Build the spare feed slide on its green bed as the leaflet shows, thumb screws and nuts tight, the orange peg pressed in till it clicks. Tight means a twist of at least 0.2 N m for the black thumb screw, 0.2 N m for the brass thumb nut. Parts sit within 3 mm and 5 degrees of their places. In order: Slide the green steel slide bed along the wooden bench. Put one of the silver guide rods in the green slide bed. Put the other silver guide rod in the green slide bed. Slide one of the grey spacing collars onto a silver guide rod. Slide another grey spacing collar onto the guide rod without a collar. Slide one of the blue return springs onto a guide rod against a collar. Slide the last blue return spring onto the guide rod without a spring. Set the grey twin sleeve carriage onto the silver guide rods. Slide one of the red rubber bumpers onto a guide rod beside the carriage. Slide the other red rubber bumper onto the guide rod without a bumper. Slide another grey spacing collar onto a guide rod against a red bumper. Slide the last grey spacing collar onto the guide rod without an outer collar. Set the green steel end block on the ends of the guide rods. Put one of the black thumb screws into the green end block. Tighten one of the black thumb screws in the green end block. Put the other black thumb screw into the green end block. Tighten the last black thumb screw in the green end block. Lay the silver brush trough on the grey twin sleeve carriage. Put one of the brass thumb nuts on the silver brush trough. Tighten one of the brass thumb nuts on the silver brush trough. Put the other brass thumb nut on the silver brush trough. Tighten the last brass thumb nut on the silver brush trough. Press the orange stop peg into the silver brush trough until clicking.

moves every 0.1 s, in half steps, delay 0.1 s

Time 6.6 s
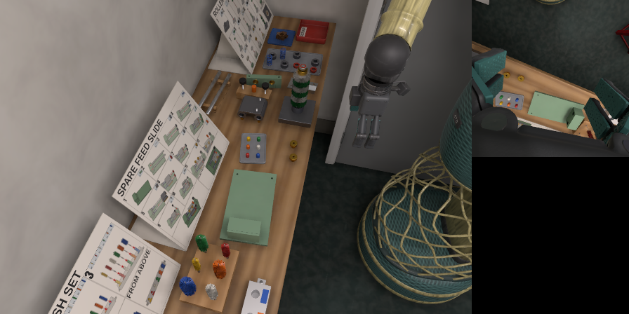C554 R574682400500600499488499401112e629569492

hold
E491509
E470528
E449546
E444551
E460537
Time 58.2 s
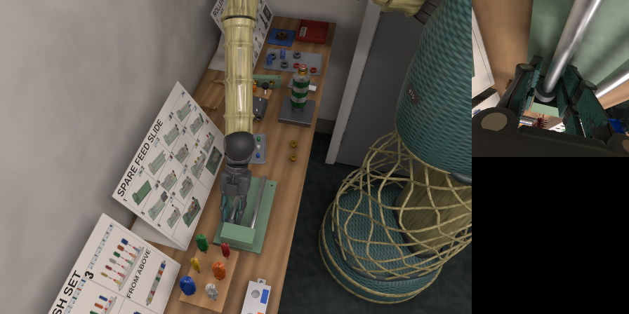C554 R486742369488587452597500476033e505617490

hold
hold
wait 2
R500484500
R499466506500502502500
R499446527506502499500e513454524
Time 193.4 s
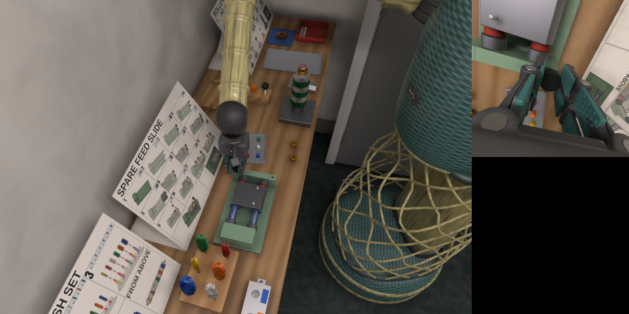C554 R489732406500600499403500524023e508619511

R502500500500588500500e500496498
R502500500500602500500
R500500500500602500500e501490494
R500500500502602500500e501492494
R500500500500602500500e500496500
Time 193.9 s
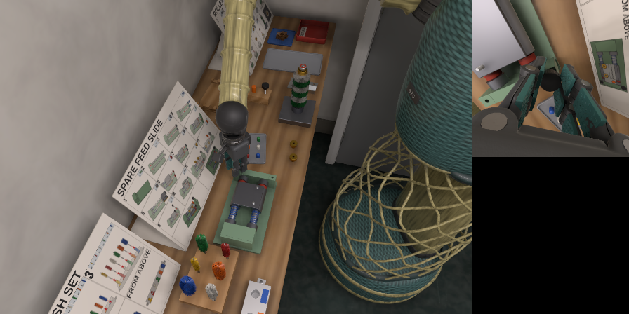C554 R489732405500600499452501588023e508617510

R500500500500602500500
R500500502502602500500e500488492
R500500502502602500500e501494496
R500500502500600500500
R500500502502600500500e500486490
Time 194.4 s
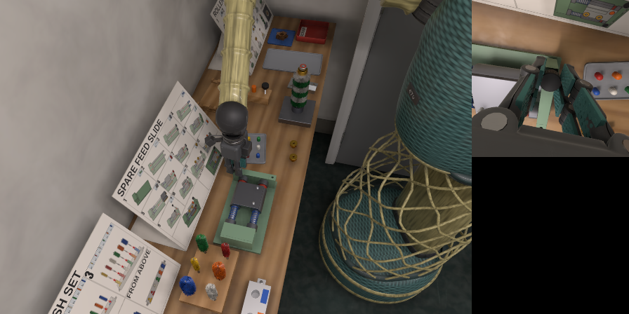C554 R489732405500600499546501589023e509615509

R500498502502602500500e500490492
R500498502502602500500e501488494
R500498502502602500500e500488492
R500498502502602500500
R500498502502602500500e501488494
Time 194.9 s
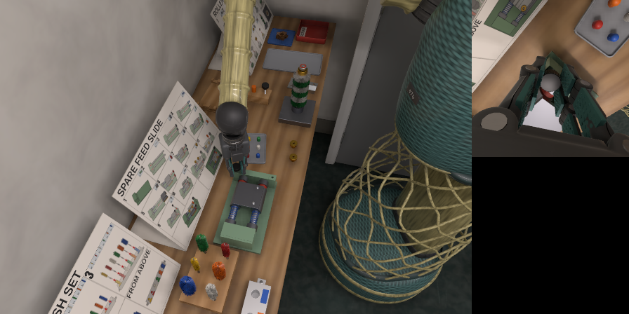C554 R489732405500600499599500511023e509612507

R500498502502602500500
R501498504500602500500e502484489
R501498504502602500500
R501498504502602498500e502484489
R500498502502602500500
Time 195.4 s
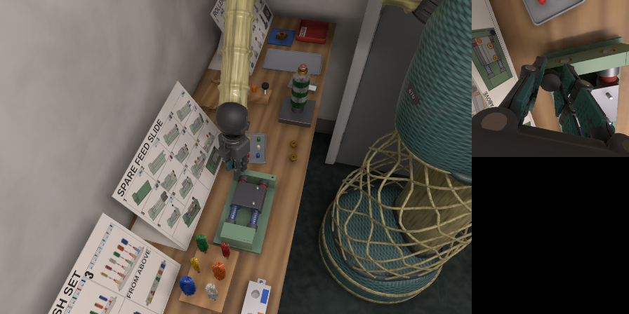C554 R489732405500600499565500424023e509607504

R501498504500600500500e504480487
R500498502500600500500e502486491
R501498504502602500500
R501498504500602500500e504480487
R500498502502602500500
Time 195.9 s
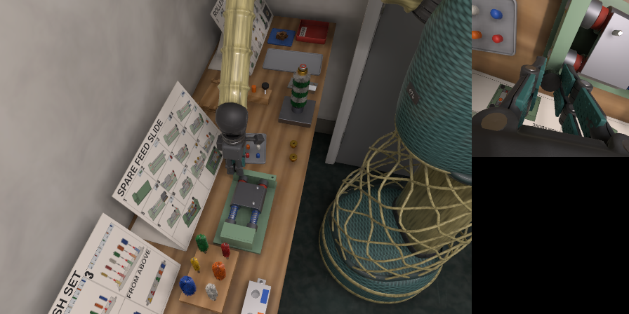C554 R489732405500600499473499404023e510602500

R500498502502602500500e505476481
R500498502500602500500
R500498502500602500500e506474478
R500498502502594500500
R500498502502558500500
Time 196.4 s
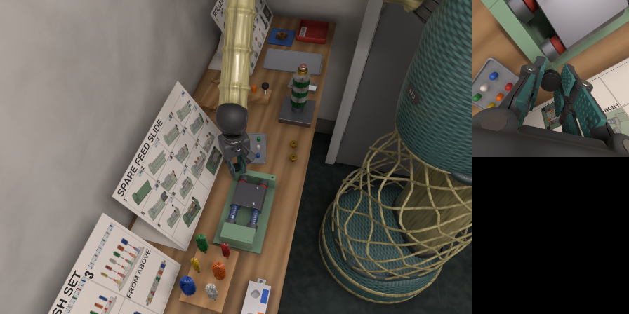C554 R489732405500600499405500468023e511596495

hold
hold
R500498502500500500500
hold
hold
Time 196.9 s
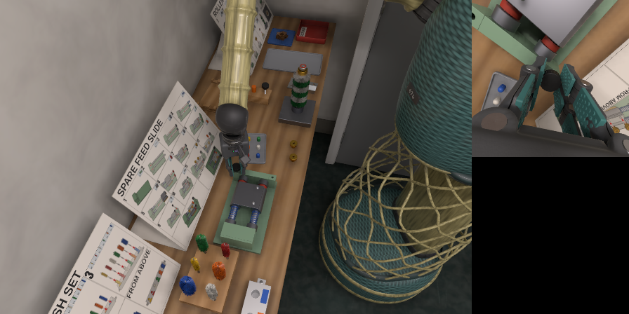C554 R489732405500600499401500485023e512593492

R500498502500498500511
hold
hold
hold
R500500498502492500500
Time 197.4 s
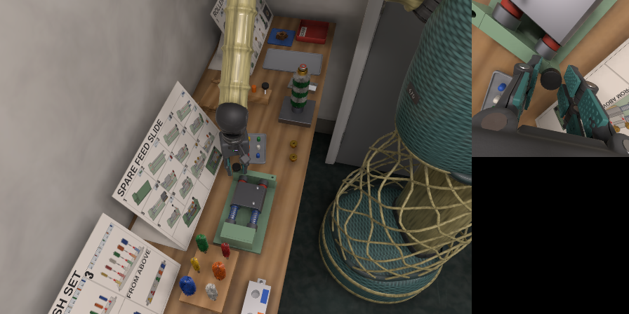C554 R489732406500600499401500485034e512593493

R500500498500456500500e495518515
R502500500500416500500e493530528
R500500502500400500500
R500500500500398500500e494526523
R501500496500400500500
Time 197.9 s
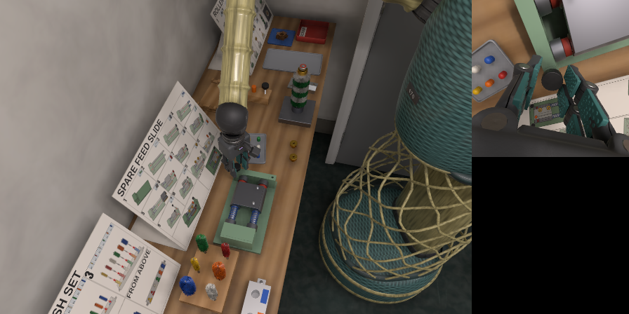C554 R489732406500600499429499429034e511598496

R500500498500400500500e495526519
R500500500500400500500
R500500502500400500500e497520517
R502500500500400500500e495526519
R502502500500400500500
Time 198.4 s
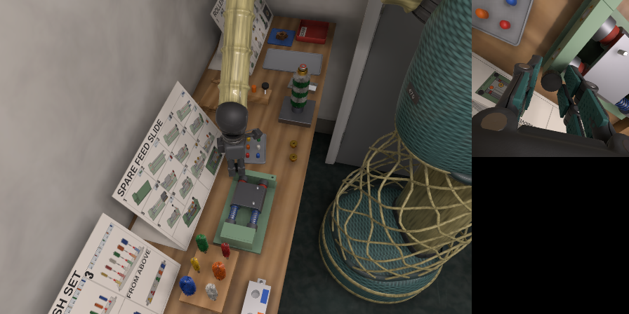C554 R489732406500600499518499402034e510604502

R500500498500400500500e498518511
R500500498500400500500
R500500500500400500500e498518511
R500500500500400500500
R500500500500400500500e498516511
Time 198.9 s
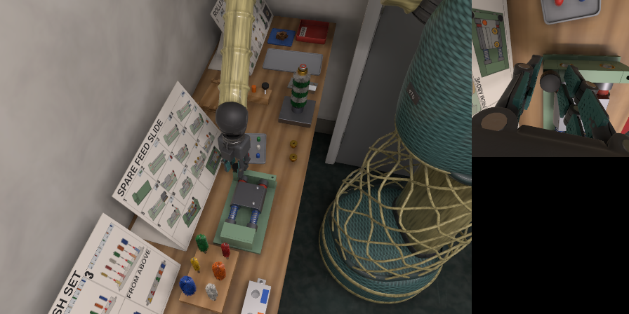C554 R489732406500600499591500459034e509609505

R500498498500400500500
R502500500500400500500e498518511
R502502500500400500500
R500502500500400500500e499512506
R500498498500400500500e500512508
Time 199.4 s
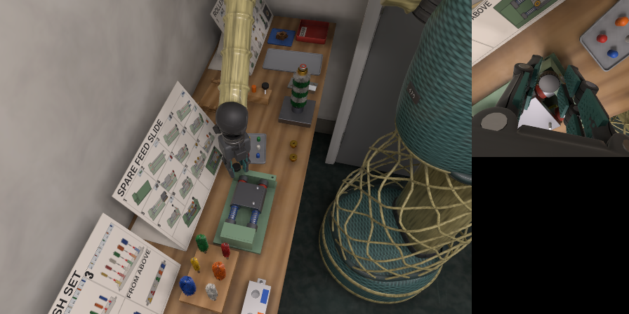C554 R489732406500600499585500552034e509613508

R502498498500400500500
R500500500500400500500e500512508
R500502500500400500500
R500502500500400498500e500512508
R500498498500400500500
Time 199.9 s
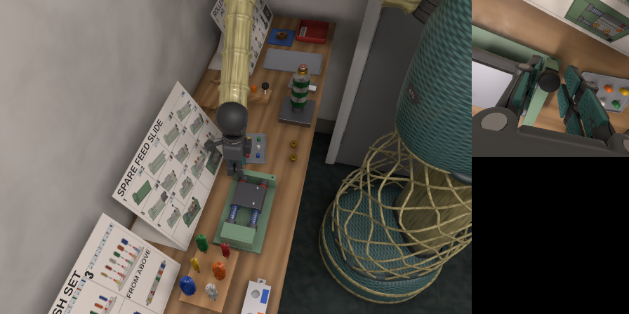C554 R489732406500600500506500600034e508616509

R502498500500400500500e500512510
R502498500500404500500
R500502500500436500500
R500500498500474500500
hold
